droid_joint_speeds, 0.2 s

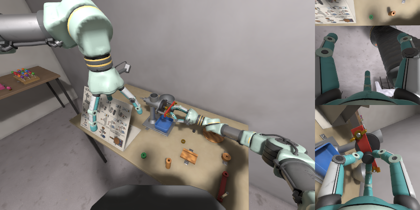R joints 59 38 -86 69 10 39 86, 651 -93 968, 50 87 0, 67 -38 64, 25, tips 0 -20 146, 20 9 146, -15 13 145. L joints 123 37 -97 114 -97 111 -50, 399 147 1199, 0 0 -100, 0 -100 0, 142, tips 0 82 147, 71 -41 147, -71 -41 147. Torso joints 423. Base. Camera 113 1 1468, 76 1 -65, 1 -100 0

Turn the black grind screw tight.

[0.11, -0.01, -0.24, -0.01, 0.29, 0.06, 0.77, 0.93, 0.000, 0.006, -0.001, -0.003, -0.005, -0.005, -0.002, -0.006, -0.001, 0.00, 0.00, 0.00, 0.00, 0.00, 0.00, 0.00, 0.00, 0.000, 0.000, 0.000, 0.000, 0.000, 0.000, 0.000, 0.000, 0.000, 0.000, 0.000, 0.000, 0.00]
